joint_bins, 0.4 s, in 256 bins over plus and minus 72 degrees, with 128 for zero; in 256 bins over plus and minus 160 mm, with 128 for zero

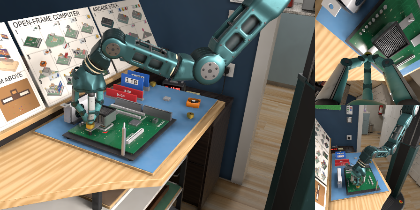R joints -5 29 81 -12 -71 -162, 599 21 90, -1 0 -100, -97 23 0, 0, tips 0 -8 153, 7 4 153, -7 4 153. Torso joints 751. Base. Camera 478 946 563, -8 -91 -41, -100 5 7

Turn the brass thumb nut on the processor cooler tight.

124 132 115 105 127 166 0 128 132 126 123 125 125 133 125 124 128 128 128 128
